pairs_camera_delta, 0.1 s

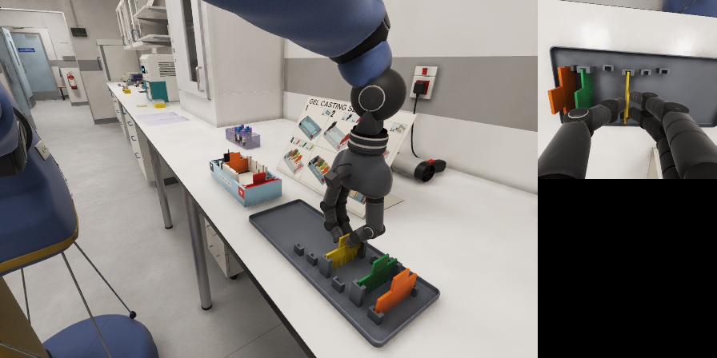R 155 108 510, -3 89 46, -53 -41 74, 1, tips 0 -13 177, 15 11 179, -15 11 179. Base. Camera 397, -1 -91 -42

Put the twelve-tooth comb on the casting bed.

position x=+0 y=+0 z=+0 grip=-1 thumb thumb_x=+0 thumb_y=+10 thumb_z=-4 index index_x=+0 index_y=-7 index_z=-3 middle middle_x=+0 middle_y=-7 middle_z=-3 | base forward=+0 left=+0 turn_left=+0.0
